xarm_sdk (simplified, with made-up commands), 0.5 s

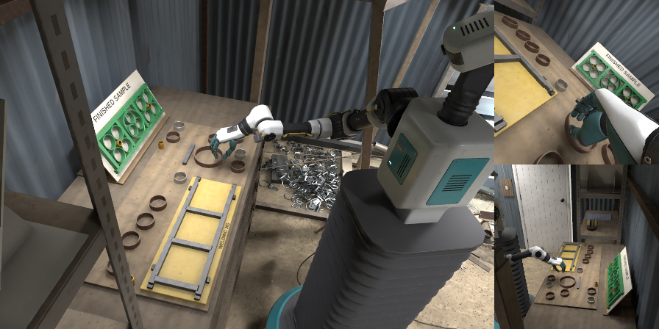R 480 -428 89, 21 0 -98, 98 -4 21, 15, tips 15 32 124, 21 62 125, 4 62 125, -12 63 122, -28 65 109. Base. Camera 602 598 959, -16 -73 -66, -99 14 9
arm.set_servo_cartesian([480.1, -428.2, 88.6, 167.8, -0.4, 87.5])
arm.set_gripper_position(136)
arm.move_thumb(15.4, 31.9, 124.0)
arm.move_index(20.6, 62.3, 125.4)
arm.move_middle(3.8, 62.4, 125.3)
arm.move_ring(-12.2, 63.4, 121.7)
arm.move_little(-27.7, 65.2, 109.3)
base.move(0.0, 0.0, 0.0)

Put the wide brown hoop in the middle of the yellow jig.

arm.set_servo_cartesian([467.6, -468.9, 73.1, 165.9, -0.5, 71.0])
arm.set_gripper_position(143)
arm.move_thumb(15.4, 31.3, 124.1)
arm.move_index(21.2, 62.9, 125.4)
arm.move_middle(3.8, 61.9, 125.5)
arm.move_ring(-12.2, 63.3, 121.7)
arm.move_little(-27.7, 65.1, 109.3)
